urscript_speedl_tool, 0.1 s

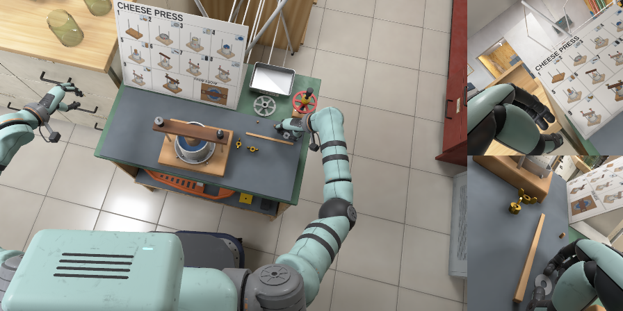R 179 1060 391, -7 99 -14, -87 1 50, 9, tips 14 23 90, 15 54 91, 5 37 55. L -456 866 435, 30 89 35, -23 42 -88, 15, tips 13 -25 104, 18 -53 105, 4 -53 105. Base. Camera 1069, 0 96 29, 100 0 0

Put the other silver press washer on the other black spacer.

speedl(in_tool([0.010, 0.012, -0.049, 0.00, 0.00, 0.00]), a=5) # right
rq_move(237) # right
set_thumb([0.000, 0.000, 0.000]) # right
set_index([0.000, 0.000, 0.000]) # right
set_middle([0.000, 0.000, 0.000]) # right
speedl(in_tool([0.000, 0.000, 0.000, 0.00, 0.00, 0.00]), a=5) # left
rq_move(206) # left
set_thumb([0.000, 0.000, 0.000]) # left
set_index([0.000, 0.000, 0.000]) # left
set_middle([0.000, 0.000, 0.000]) # left
set_base([0.000, 0.000, 0.00])
